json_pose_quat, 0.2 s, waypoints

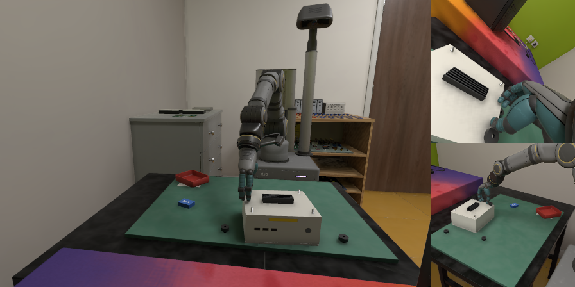R 617 -93 759, 0 0 -100, 99 -17 0, 29, tips 11 20 104, 20 62 105, 5 62 105. Base. Camera 1182 -65 1010, -96 -19 -21, -20 98 0
{"arm": {"position": [0.617, -0.093, 0.759], "rotation": [0.002, -0.765, -0.644, 0.001], "gripper": 0.029, "thumb": [0.011, 0.020, 0.104], "index": [0.020, 0.062, 0.105], "middle": [0.005, 0.062, 0.105]}, "base": [0.000, 0.000, 0.000]}

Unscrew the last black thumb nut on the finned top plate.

{"arm": {"position": [0.596, -0.085, 0.759], "rotation": [0.002, -0.766, -0.643, 0.000], "gripper": 0.030, "thumb": [0.014, 0.019, 0.104], "middle": [0.005, 0.061, 0.105]}}
